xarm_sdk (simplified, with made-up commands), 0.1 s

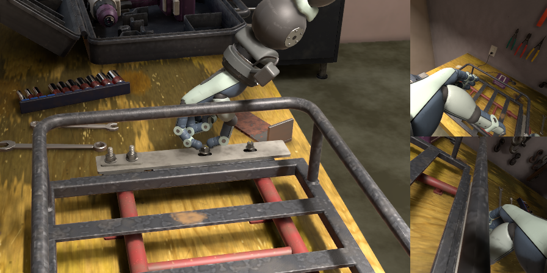R 582 -155 979, 12 22 -97, 68 -73 -8, 0, tips 12 30 90, 16 48 93, 5 38 53, -8 36 47. L 517 161 1351, 33 -78 -53, -86 -48 17, 81, tips 13 10 103, 18 -89 104, 3 -89 105, -11 -90 102. Camera 1046 505 1470, -50 -71 -50, -83 56 2
right.set_servo_cartesian([581.9, -154.9, 979.0, -175.2, -13.5, 41.8])
right.set_gripper_position(4)
right.move_thumb(11.5, 30.0, 90.3)
right.move_index(15.6, 47.6, 92.9)
right.move_middle(5.4, 38.1, 53.1)
right.move_ring(-8.4, 35.8, 47.3)
left.set_servo_cartesian([517.2, 160.7, 1351.1, 162.1, -56.4, -46.0])
left.set_gripper_position(850)
left.move_thumb(12.6, 10.3, 103.3)
left.move_index(17.8, -89.0, 104.3)
left.move_middle(3.3, -89.5, 105.3)
left.move_ring(-10.6, -90.1, 102.1)

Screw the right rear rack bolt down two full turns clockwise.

right.set_servo_cartesian([579.6, -154.1, 977.4, -174.7, -13.2, 41.3])
right.set_gripper_position(0)
right.move_thumb(19.9, 52.9, 72.8)
right.move_index(21.6, 24.6, 71.4)
right.move_middle(5.4, 38.2, 53.0)
left.set_servo_cartesian([516.6, 160.1, 1351.4, 162.2, -56.5, -46.2])
